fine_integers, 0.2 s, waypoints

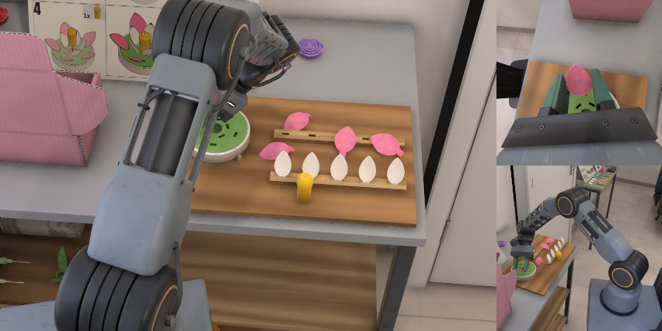R 503 -120 86, -5 75 -66, 100 6 0, 36. Camera -421 -69 1069, 63 -10 -77, -17 -99 0
50260,-11978,8607,-16579,-17505,-7515,3567

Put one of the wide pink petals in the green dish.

50256,-11984,8194,-16531,-17514,-7625,2682
